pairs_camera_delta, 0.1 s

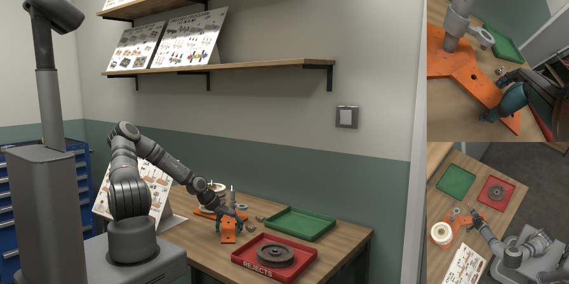R 58 332 1265, 7 97 25, 100 -5 -7, 68, tips 13 -2 105, 18 79 105, 3 79 105. Base. Camera 574, -2 -98 -18

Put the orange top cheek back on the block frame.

position x=+0 y=+1 z=+0 grip=-3 thumb thumb_x=+0 thumb_y=+2 thumb_z=+0 index index_x=+0 index_y=-1 index_z=+0 middle middle_x=+0 middle_y=+0 middle_z=+0 | base forward=+0 left=+0 turn_left=+0.0
